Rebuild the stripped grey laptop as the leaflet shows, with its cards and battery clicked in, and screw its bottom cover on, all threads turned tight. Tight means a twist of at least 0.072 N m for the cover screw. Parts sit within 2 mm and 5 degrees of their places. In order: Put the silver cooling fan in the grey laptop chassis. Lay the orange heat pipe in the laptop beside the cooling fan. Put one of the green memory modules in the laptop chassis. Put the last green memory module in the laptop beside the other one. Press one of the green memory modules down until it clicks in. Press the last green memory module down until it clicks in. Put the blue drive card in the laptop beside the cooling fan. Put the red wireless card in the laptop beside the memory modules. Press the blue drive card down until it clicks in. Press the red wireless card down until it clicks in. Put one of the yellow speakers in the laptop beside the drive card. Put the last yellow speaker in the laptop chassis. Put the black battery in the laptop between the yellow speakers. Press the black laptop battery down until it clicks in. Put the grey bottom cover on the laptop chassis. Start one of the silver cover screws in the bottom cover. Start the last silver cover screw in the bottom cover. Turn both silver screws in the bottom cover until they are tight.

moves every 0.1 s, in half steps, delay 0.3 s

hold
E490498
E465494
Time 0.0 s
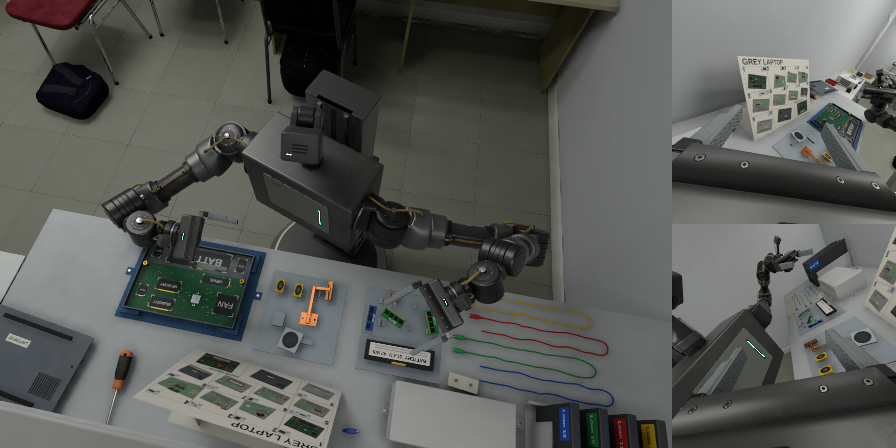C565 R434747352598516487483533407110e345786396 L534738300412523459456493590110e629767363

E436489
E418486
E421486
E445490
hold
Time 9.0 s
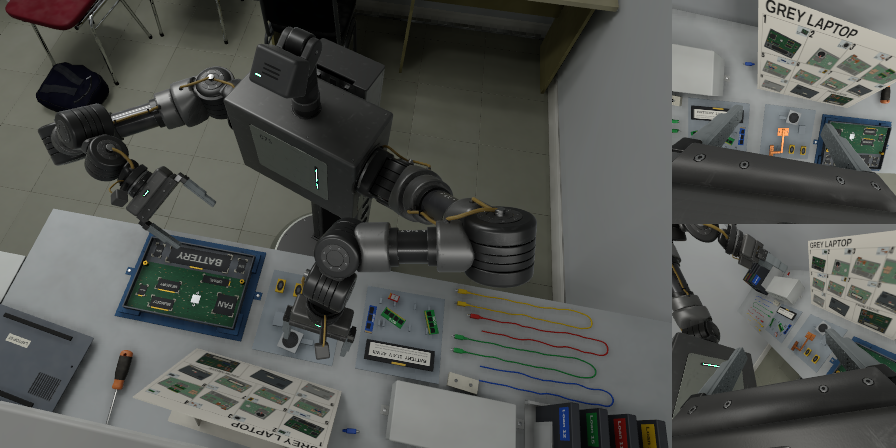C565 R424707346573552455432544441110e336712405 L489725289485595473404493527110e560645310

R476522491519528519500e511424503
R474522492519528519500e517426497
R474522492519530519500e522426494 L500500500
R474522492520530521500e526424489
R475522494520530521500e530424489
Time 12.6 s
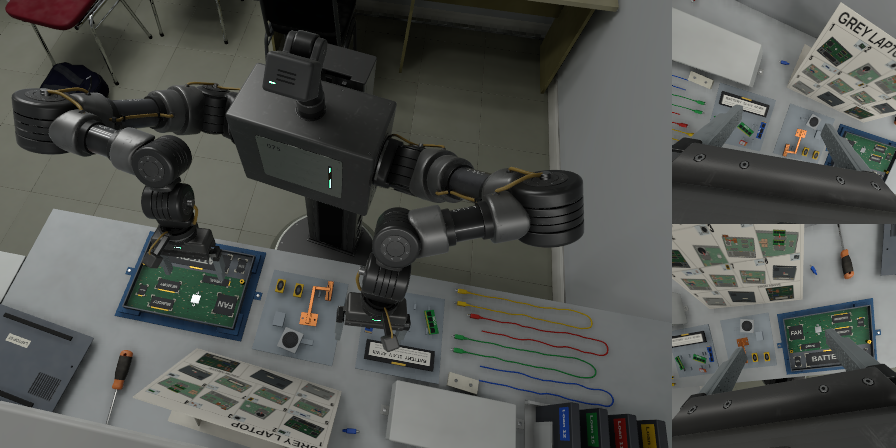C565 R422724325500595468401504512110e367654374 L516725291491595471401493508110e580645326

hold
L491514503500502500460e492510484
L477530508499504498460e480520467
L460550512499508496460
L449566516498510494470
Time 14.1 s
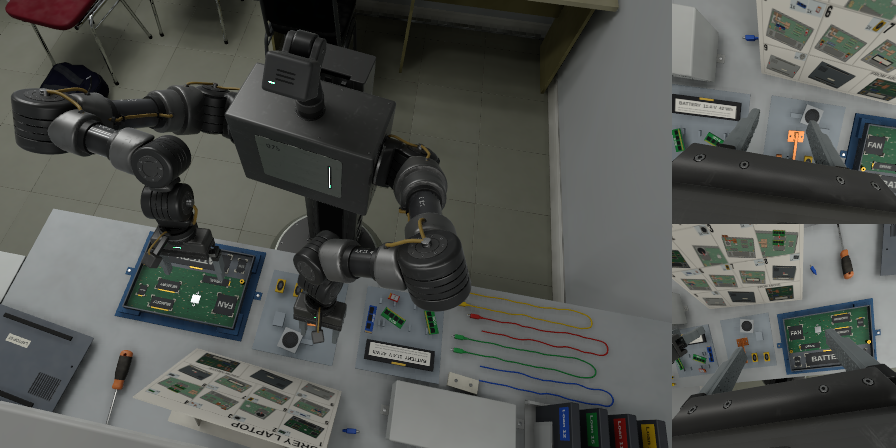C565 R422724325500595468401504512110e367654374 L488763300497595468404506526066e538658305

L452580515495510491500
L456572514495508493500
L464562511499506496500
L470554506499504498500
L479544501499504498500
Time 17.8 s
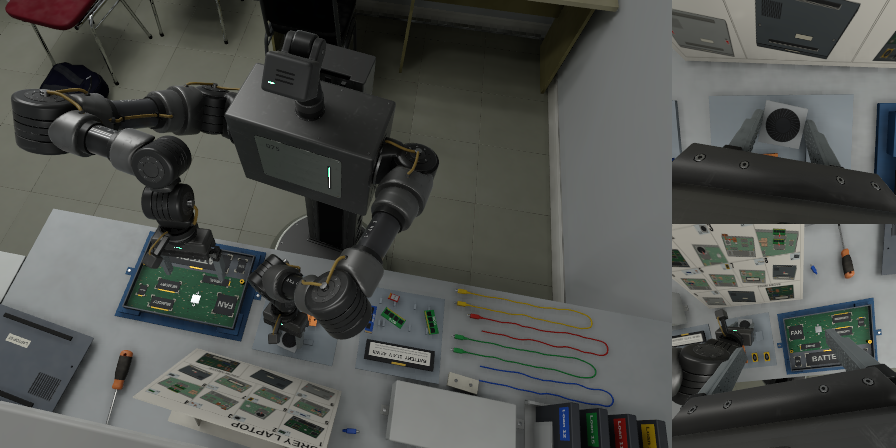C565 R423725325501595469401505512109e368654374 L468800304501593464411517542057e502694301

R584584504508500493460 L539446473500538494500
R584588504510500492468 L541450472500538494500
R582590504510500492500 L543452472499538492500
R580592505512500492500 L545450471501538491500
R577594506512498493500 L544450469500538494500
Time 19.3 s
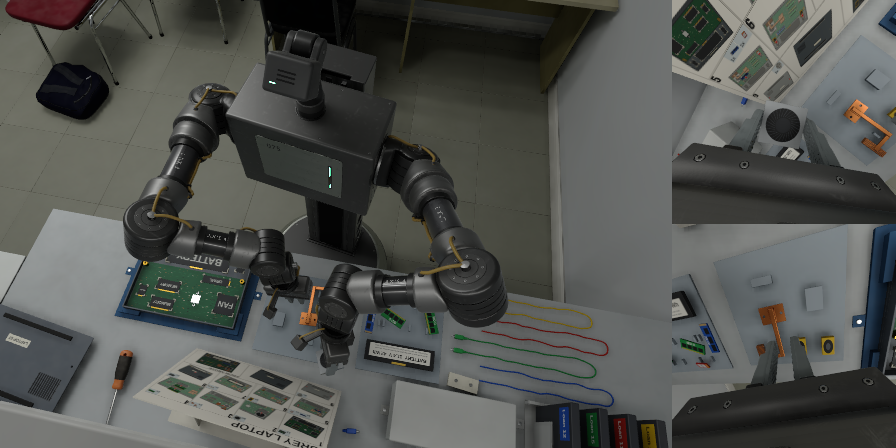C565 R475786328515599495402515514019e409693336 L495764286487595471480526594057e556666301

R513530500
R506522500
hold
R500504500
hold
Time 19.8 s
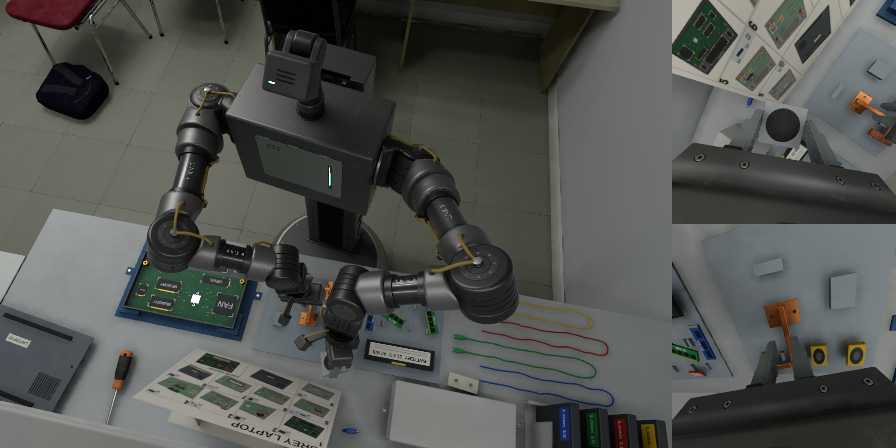C565 R482798329516599498402516515019e415703334 L497762285486595471486527595057e559666302

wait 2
R498510505499502503500
R497522510497502503500
R497528510497502503500
R500526506499500503500
R501520502
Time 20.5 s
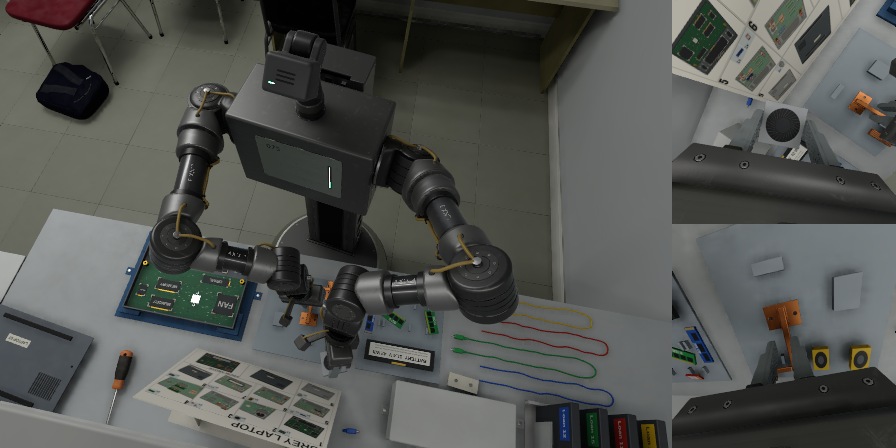C565 R482800329515599498402516515019e416705334 L497762285486595471485527595057e559666302

R502516499
R500510500
hold
hold
R500500500498500501488
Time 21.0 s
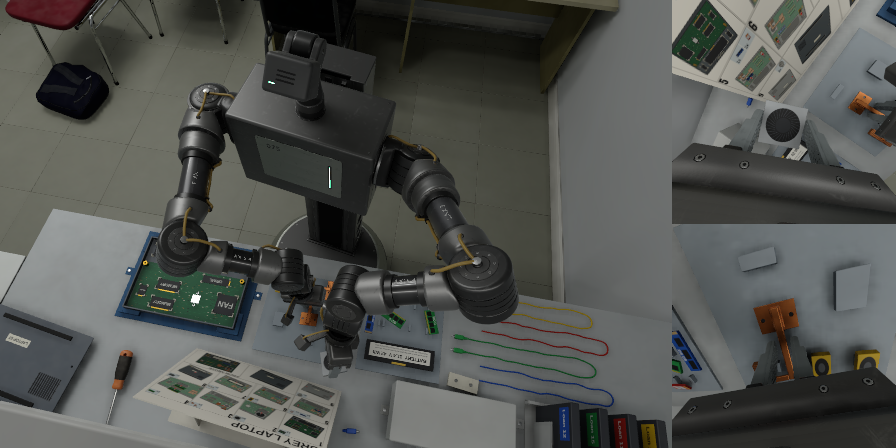C565 R482806330514599497402514516019e418709334 L497762285486595471485527595057e559666302

hold
R500500500500500500500
hold
hold
hold
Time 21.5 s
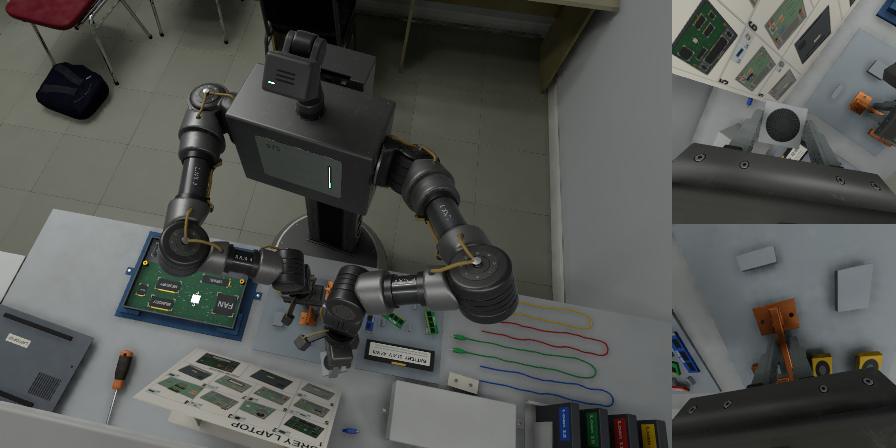C565 R482806330513599496402514516011e418710334 L497762285486595471485527595057e559666302

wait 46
R498484501
R496466499500504500500
R485446499498512501500
R473436497499522503500e476446504
R460438495499530503500e464446507
R448448491498536501500e457456509
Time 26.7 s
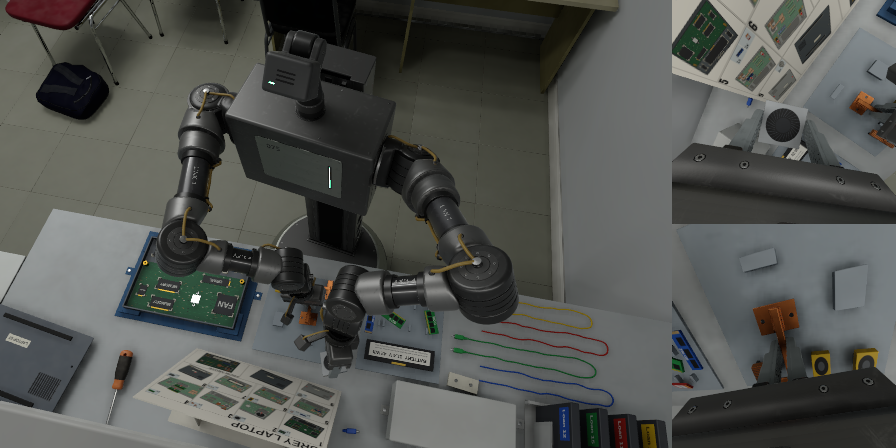C565 R481803330513599496402514516009e417708334 L497762285486595471485527595057e559666302

R442462491497538499500
R439470490497540499500
R438476493497542499500 L500500500
R438480493496540499500
R437480491496540499500
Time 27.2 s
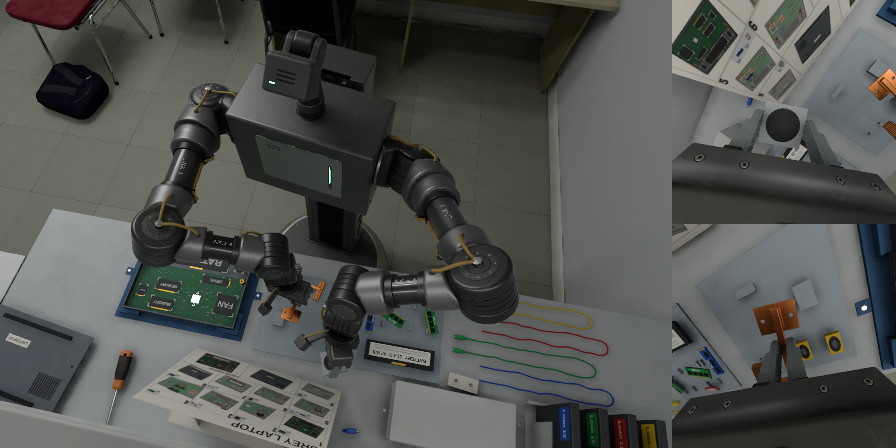C565 R471790328511599491409514540009e408697336 L497762285486595471485527595057e559666302

R439480490496540501500 L499500503
R437480491497542499500 L484502510500502500500
R437482491496542499500 L466504518503504501500
R435482491496540499500 L441508532503506503500
R433482492496540499500 L422510543504508505500e430498493
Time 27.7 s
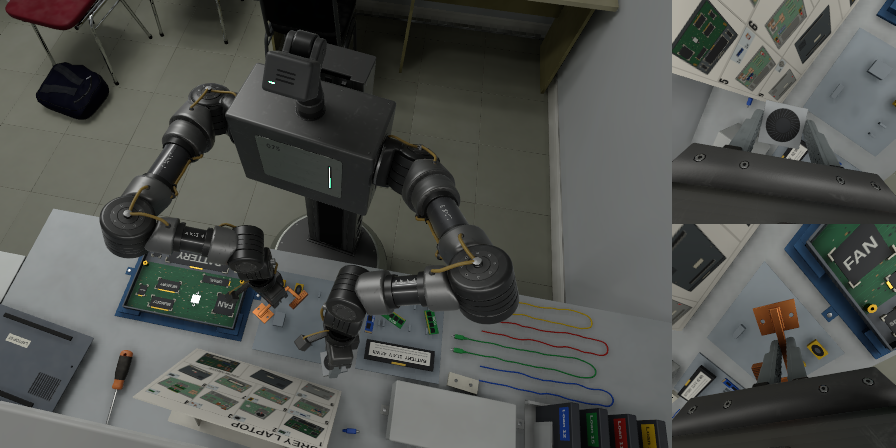C565 R456785326508599485429516569009e395693339 L497762285486595471485527595057e559666302

R431482491496540499500 L410514551504510505500e413500495
R429482492496540499500 L401516555504512505500e408506497
R427482492495540498500e449482531 L398522558506512506500e406516498
R425484491495540498500e453470534 L399526557508512505500
R420486490495538498500e454464538 L401530557508514505500
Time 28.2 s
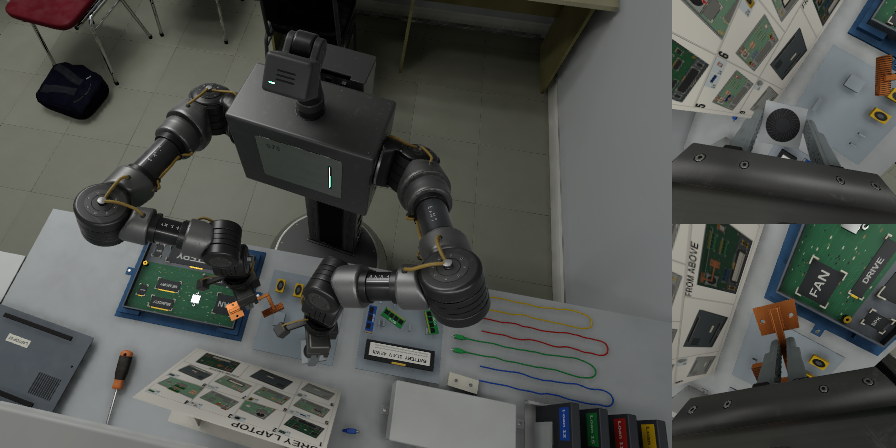C565 R440780324502598479457519588009e383689344 L482764293483595474490524597057e545666301

R418486489495538498500e451472541 L404534558511514507500
R411488488495538498500e443488544 L404538558513514506500
R406490487495538498500e438500546 L405542555513514506500
R400492487492536496500e434502553 L405548555513516506500
R395496487492536496500 L406550557515516505500
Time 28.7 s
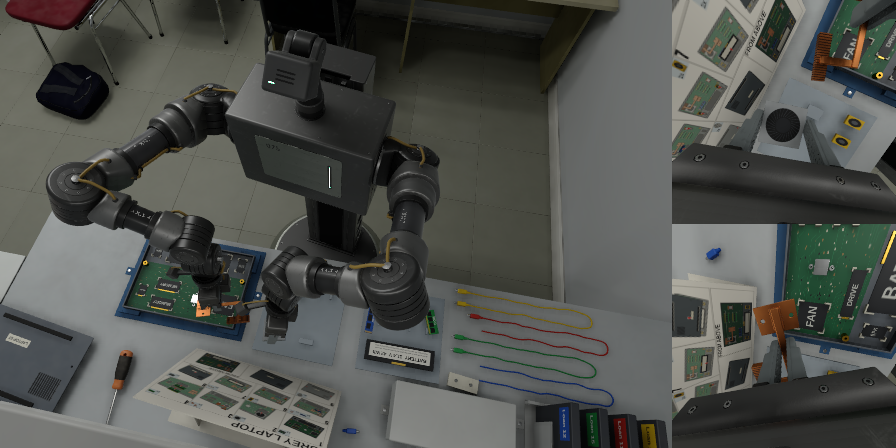C565 R420776321496597475490524597009e371683353 L457771307476596483500517598057e522671301

R398496488492534496500 L413550553515514505500
R405496490492530496500 L423548547513512506500
R418498489493526498500 L435548538510510505500
R428498490495522498500 L448546532508506504500
R442498491497518497500 L459546523505504502500
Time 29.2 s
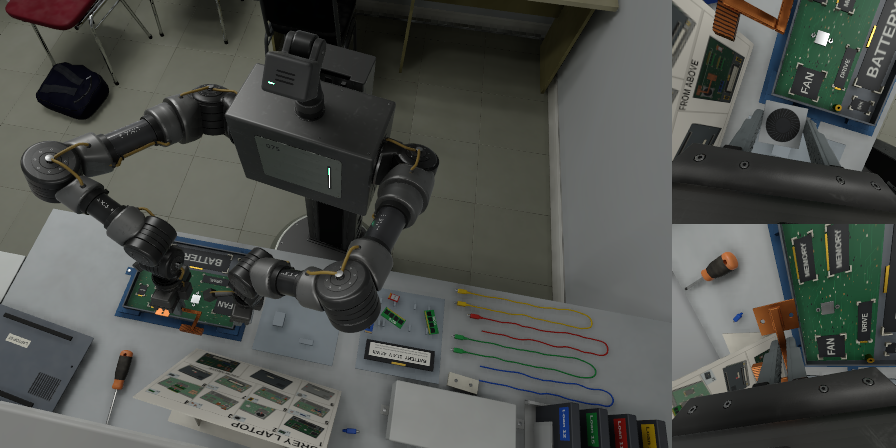C565 R396775318491596472521529593009e355684366 L434783321471596498512506599057e504685302

R451498494497516499500 L470544517503504503500
R465498498497512499500 L481536511
R476498498497508499500 L489528506
R489498498498504501500 L497522503
L501516502
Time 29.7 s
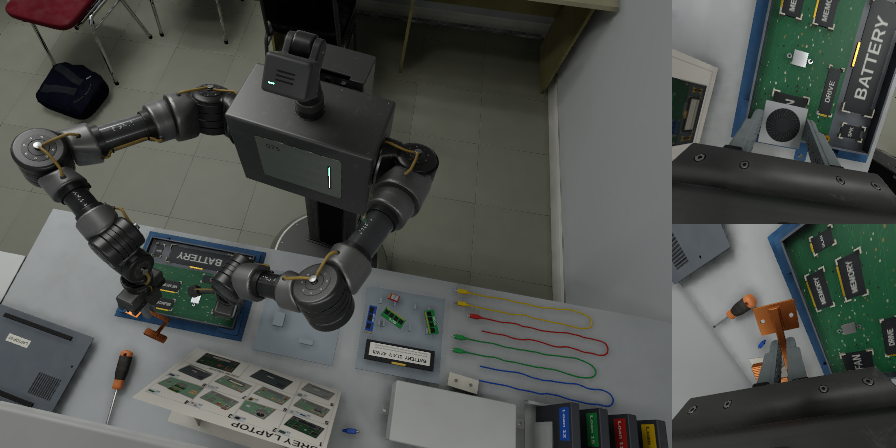C565 R378775316488595470538532587009e346687376 L421795328469595506518500598057e493698305

L502510499
hold
L500500500
hold
hold
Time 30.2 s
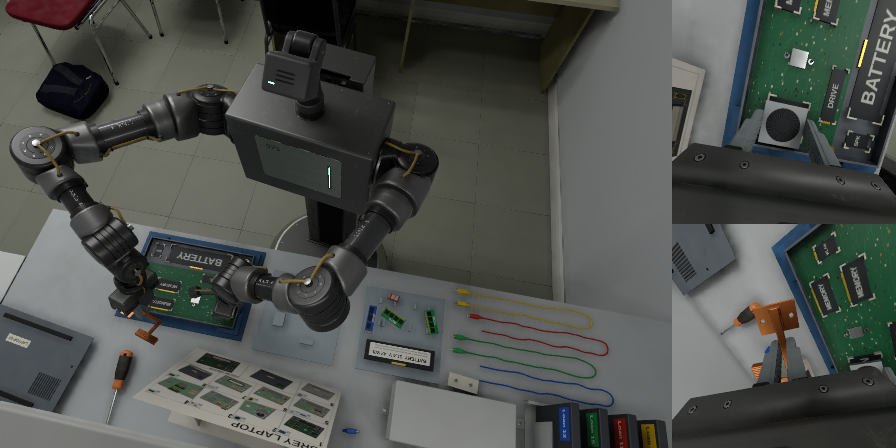C565 R375774315487594470542533585009e345687377 L420800329468595506518500598057e492702306

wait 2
L497500503
L494502506
L494504506498500501500
L494504506
L497504503
L499504503
L500506500
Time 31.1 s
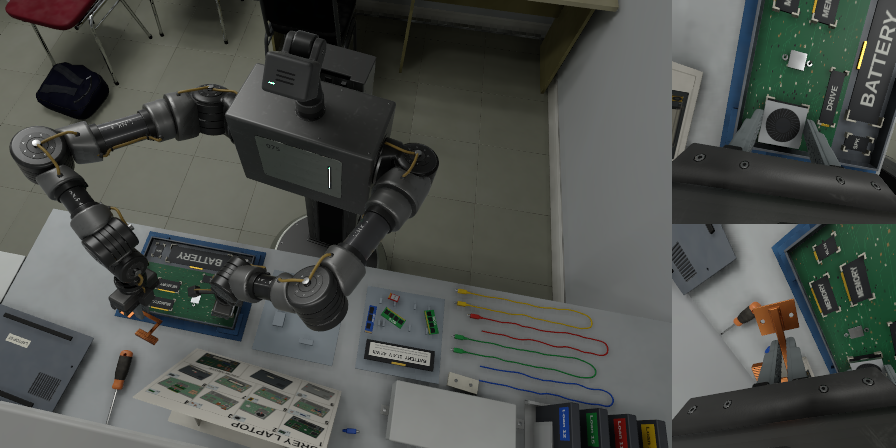C565 R375774315487594470541533585009e345687377 L419801330468595506518500598057e490703306

L500506500
L500506500
L501508502
hold
hold
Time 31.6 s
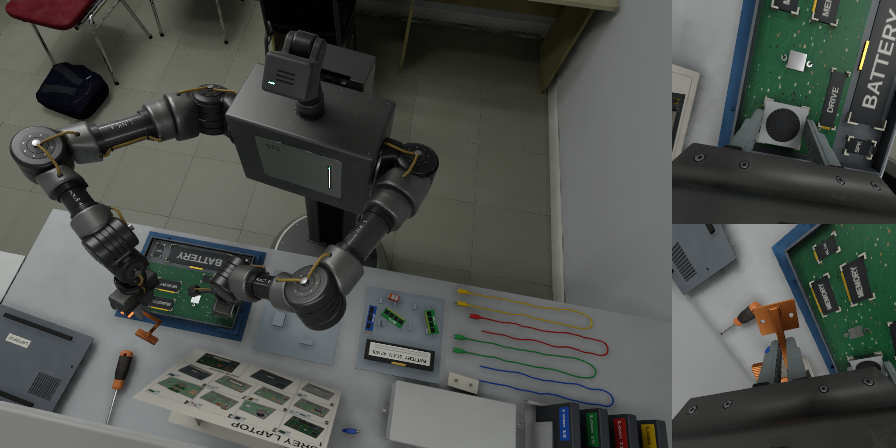C565 R375774315487594470541533585009e345687377 L418802330468595506518500598057e490704307

L500500500
hold
hold
L500500500500500500510
L500500500500500500508
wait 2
R506502504502498499500 L500492500
